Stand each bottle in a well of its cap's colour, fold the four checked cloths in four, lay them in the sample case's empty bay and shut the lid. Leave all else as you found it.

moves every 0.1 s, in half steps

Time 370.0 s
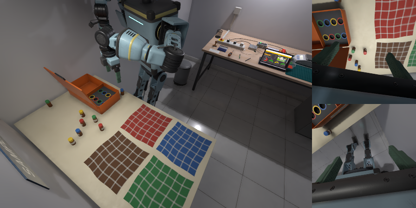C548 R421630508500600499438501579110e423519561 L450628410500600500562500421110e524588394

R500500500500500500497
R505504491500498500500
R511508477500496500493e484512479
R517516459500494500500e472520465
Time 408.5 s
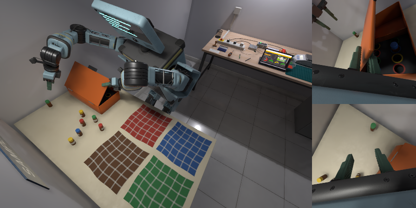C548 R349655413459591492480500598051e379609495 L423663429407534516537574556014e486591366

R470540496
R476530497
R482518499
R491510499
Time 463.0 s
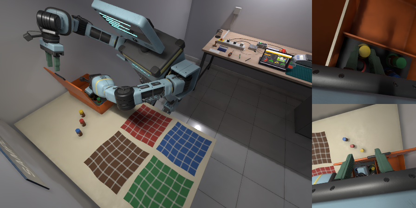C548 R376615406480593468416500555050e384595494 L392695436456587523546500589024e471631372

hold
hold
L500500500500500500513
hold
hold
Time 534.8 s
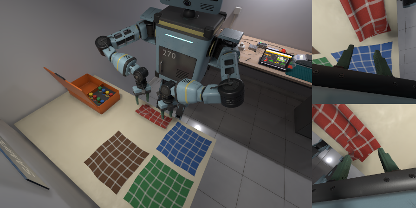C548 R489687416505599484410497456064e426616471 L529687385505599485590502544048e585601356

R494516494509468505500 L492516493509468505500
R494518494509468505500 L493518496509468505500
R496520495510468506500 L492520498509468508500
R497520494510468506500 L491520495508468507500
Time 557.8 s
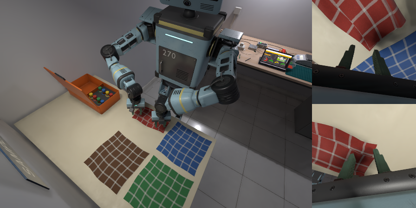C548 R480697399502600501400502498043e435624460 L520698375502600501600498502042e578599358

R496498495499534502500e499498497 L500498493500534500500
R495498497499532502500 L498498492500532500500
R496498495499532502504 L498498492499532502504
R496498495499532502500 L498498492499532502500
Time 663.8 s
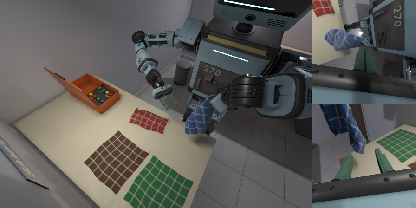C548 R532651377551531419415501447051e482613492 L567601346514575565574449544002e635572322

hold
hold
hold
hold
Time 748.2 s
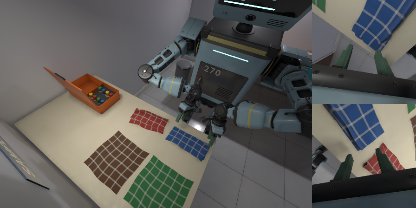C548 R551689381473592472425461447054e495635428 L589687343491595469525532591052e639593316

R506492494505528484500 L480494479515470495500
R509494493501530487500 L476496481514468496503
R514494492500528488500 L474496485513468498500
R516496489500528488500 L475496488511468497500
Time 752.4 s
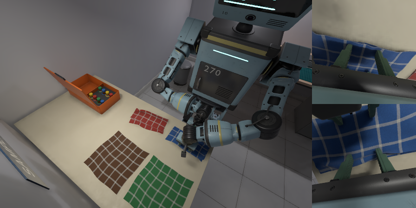C548 R569707362486597480418499557054e518655423 L558709345511598516418500557055e619619329

R499508502 L500512500
L499510502
R500502500 L501506503
R501504498
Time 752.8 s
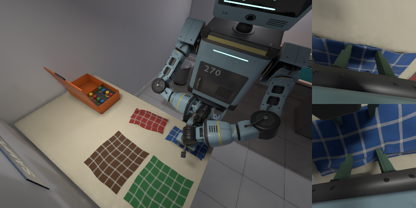C548 R569708362486597480418499557054e518655423 L558710345511598516418500557055e619620330

R499506497
R499506497
R498506499500500500494 L502506501500500500492
hold
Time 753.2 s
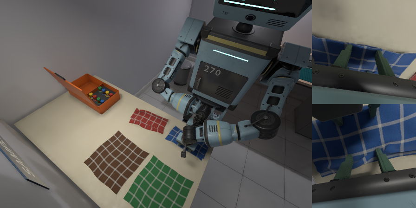C548 R569709362486597480418500557048e518655423 L558710345511598516418500557054e619620330

hold
L500506500
R497506501502500501495 L500506500501500498497
hold
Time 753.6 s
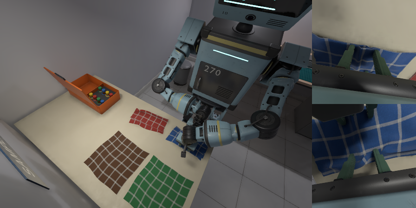C548 R569709362486597480418500557043e518655423 L558710345511598516418500557044e619620330

hold
hold
R497506501500500500495 L501504498500500500494
hold
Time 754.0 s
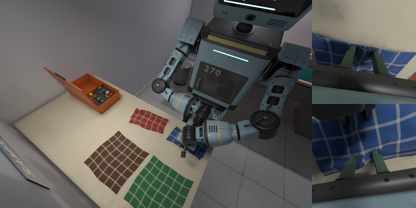C548 R569709362486597480418500557038e518656423 L558710345511598516418500557038e619620330

L500506500
hold
R497506501502500501495 L503506499500500500495
hold
hold
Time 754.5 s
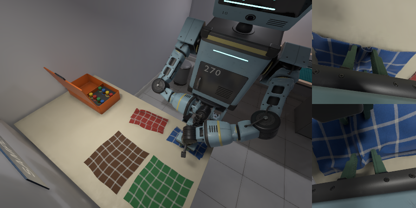C548 R569709362486597480418500557033e518655423 L558710345511598516418500557033e619620330

hold
R500506500500500500495 L500506500500500500495
hold
hold
hold
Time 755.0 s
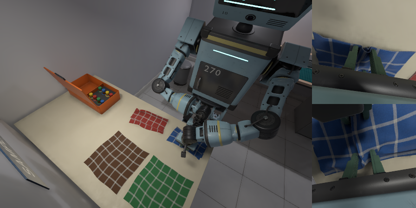C548 R569709362486597480418500557029e518655423 L558710345511598516418500557029e619620330

R500506500500500500495 L503506499501500498495
hold
hold
hold
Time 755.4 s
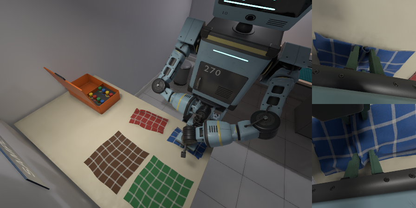C548 R569709362486597480418500557024e518656423 L558710345511598516418500557024e619620330

R499506502501500498494 L500506500500500500495
hold
hold
R498508499
R500508500500500500495 L501508498500500500495
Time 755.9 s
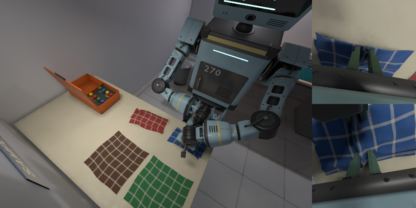C548 R569709362486597480418500557019e518656423 L558710345511598516418500557019e619620330

R499506502
L503506499
hold
R500508500502500501493 L501506498500500500493
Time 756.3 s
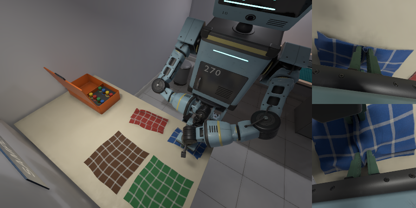C548 R569709362486597480418500557015e518656424 L558710345511598516418499557014e619620330

R500508500502500501493 L501506498500500500493
R500508500501500498495
R499506502501500498495
hold
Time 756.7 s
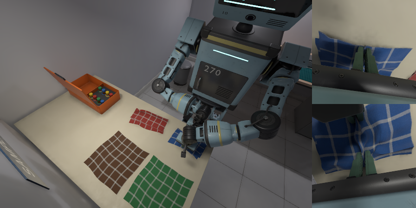C548 R569709362486597480418500557008e518655423 L558710346511598517418499557006e619620330

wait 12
L501508498
hold
hold
hold
hold
hold
L501506498
hold
R499506502
hold
hold
R500508500
L501508498
hold
hold
hold
hold
hold
L501506498
hold
hold
R499506502
hold
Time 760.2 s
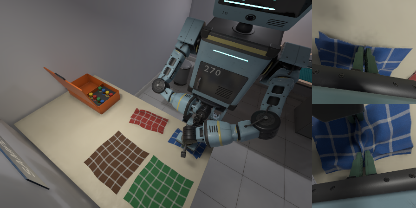C548 R569709362486597480418500557008e518656423 L558710346511598517418499557006e619620330

L501508498
hold
R500508500
hold
L501506498
hold
hold
L501508498
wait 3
L501506498
hold
hold
R499498502 L501496498
R499486502 L501486498
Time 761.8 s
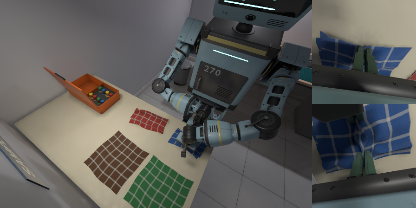C548 R569708362486597480418500557006e518655423 L558709346511598517418499557005e619620330

R498472499 L501472498
R500462500 L501460498498500499495
R500462500 L501460498
R500468500 L500468500
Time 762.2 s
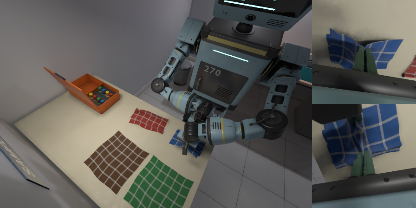C548 R569700362486597480418500557004e517654422 L558701345511598516418500557003e621615327

R502476501 L500478500
R500484500500500500490 L500484500
R500492500 L500492500
hold
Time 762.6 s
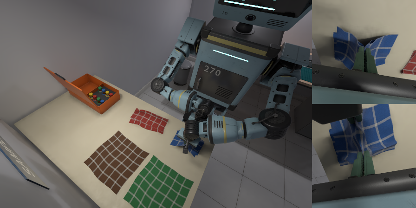C548 R569697362486597480418500557004e517653421 L558698345511598516418500557003e621613327

hold
hold
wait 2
R502490501 L500492500
R500478500 L500480500
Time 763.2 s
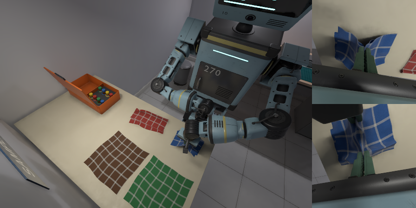C548 R569695362486597480418500557004e517653421 L558697345511598516418500557003e621612326

R500464500 L500466500
R499456502e493480484 L502458501
R500448500e486466476 L502452501
R498446499e482456471 L500448500
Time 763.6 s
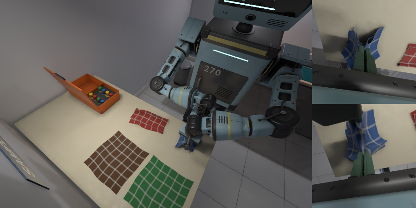C548 R569685362486597480418500557004e515648417 L558687346511598516418500557003e622607325

R493450500502492501500e473450475 L496452500500494500500
R483456502502486501500e463446483 L489456498500488500500
R468464500501482498500e453444498 L477462496501484498500
R456472500501480498500e446444510 L465466493503480499500
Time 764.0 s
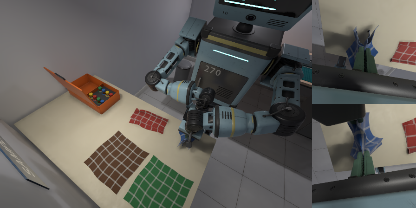C548 R564676362488597479412500548004e507637414 L554678345510598517413500549003e622602324

R449480500500480500500e450456522 L457474494500476500500
R448484502500480500500e457472530 L457482494499474502500
R451490501501478498500e461478535 L463490492499474502500
R452498499503476499500 L469498493500474500500
